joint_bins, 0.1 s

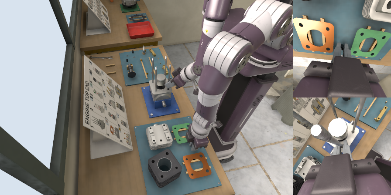R joints -59 47 36 82 -59 45 161, 354 33 140, 43 -47 -77, -74 -68 0, 11. L joints 28 61 28 99 -1 -9 -29, 318 326 23, 0 -1 -100, -4 -100 1, 11. Torso joints 822. Base. Camera 587 657 787, -12 -65 -75, -98 21 -2

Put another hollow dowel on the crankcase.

128 130 128 126 127 128 129 23 128 128 128 128 128 128 128 23 128 128 128 128
